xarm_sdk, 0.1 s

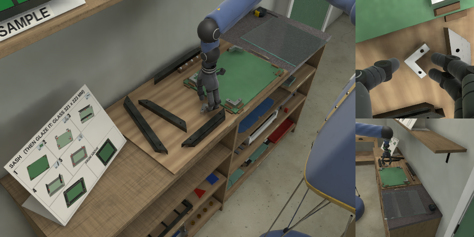R 658 -177 59, 0 0 -100, -87 49 0, 51, tips 0 -38 176, 15 37 178, -15 36 178. Base. Camera 163 823 1124, 37 -58 -73, -84 -54 0
arm.set_servo_cartesian([658.3, -176.7, 59.1, -179.8, 0.0, -119.5])
arm.set_gripper_position(287)
arm.move_thumb(0.0, -37.6, 176.3)
arm.move_index(15.2, 36.5, 177.7)
arm.move_middle(-15.2, 36.3, 177.7)
base.move(0.0, 0.0, 0.0)

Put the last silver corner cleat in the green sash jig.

arm.set_servo_cartesian([659.3, -177.3, 44.6, -179.7, 0.1, -119.5])
arm.set_gripper_position(286)
arm.move_thumb(0.0, -38.0, 176.3)
arm.move_index(15.2, 36.2, 177.6)
arm.move_middle(-15.2, 36.5, 177.6)
